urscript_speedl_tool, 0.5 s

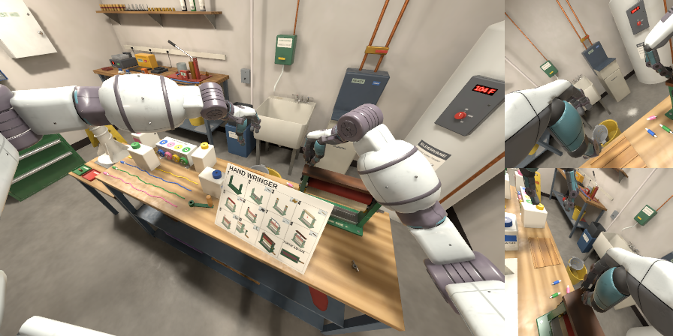R 243 452 523, 0 100 -1, -26 1 97, 4, tips 22 45 153, 34 69 154, 9 70 154. L -16 397 623, 11 98 18, -55 21 -81, 71, tips 21 -12 153, 34 -104 155, 9 -104 155. Base. Camera 728, 0 69 72, 100 0 0

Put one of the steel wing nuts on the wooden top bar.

speedl(in_tool([-0.002, 0.003, 0.015, 0.00, 0.00, 0.00]), a=5) # right
rq_move(255) # right
set_thumb([0.000, 0.000, 0.000]) # right
set_index([0.000, 0.000, 0.000]) # right
set_middle([0.000, 0.000, 0.000]) # right
speedl(in_tool([0.000, 0.000, 0.000, 0.00, 0.00, 0.00]), a=5) # left
rq_move(102) # left
set_thumb([0.000, 0.000, 0.000]) # left
set_index([0.000, 0.000, 0.000]) # left
set_middle([0.000, 0.000, 0.000]) # left
set_base([0.000, 0.000, 0.000])
